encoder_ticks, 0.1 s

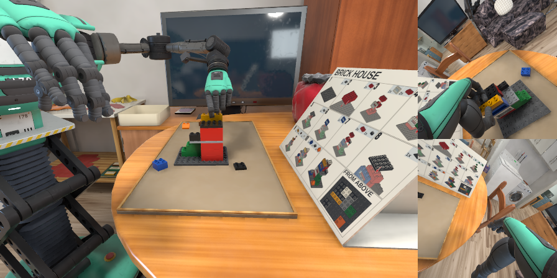R joints 99 50 -71 122 -117 93 -112, 496 -118 240, 0 0 -100, 100 -1 0, 96, tips 15 -12 123, 21 106 124, 4 107 126, -13 107 122, -28 104 102. L joints 108 68 -100 94 119 -62 -50, 529 268 134, -2 2 -100, -37 93 3, 5, tips 18 -33 106, 18 -59 107, 7 -45 63, -10 -43 56, -22 -42 51. Torso joints 190. Base. Camera 778 -288 287, -40 85 -34, 91 42 -3
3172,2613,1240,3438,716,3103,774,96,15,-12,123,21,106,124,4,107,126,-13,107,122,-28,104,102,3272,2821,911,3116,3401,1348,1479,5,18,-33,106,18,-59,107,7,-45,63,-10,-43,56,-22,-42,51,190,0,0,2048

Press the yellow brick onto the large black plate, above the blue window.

3173,2612,1240,3436,717,3103,773,96,15,-12,123,21,106,124,4,107,126,-13,107,122,-28,104,102,3271,2819,912,3115,3400,1343,1482,4,17,-32,106,18,-59,107,7,-45,63,-10,-43,55,-22,-42,51,189,0,0,2048
